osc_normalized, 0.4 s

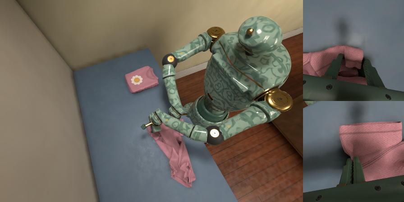R 467 50 15, 0 1 -100, 14 99 1, 3. L 618 28 24, 19 -7 -98, -13 -99 5, 48. Base. Camera 711 296 971, -16 -43 -89, -92 39 -2

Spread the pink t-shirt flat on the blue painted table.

[0.000, 0.000, 0.000, 0.000, 0.000, 0.000, 0.90, 0.002, 0.001, -0.002, 0.000, 0.000, 0.000, 0.49, 0.000, 0.000, 0.000]
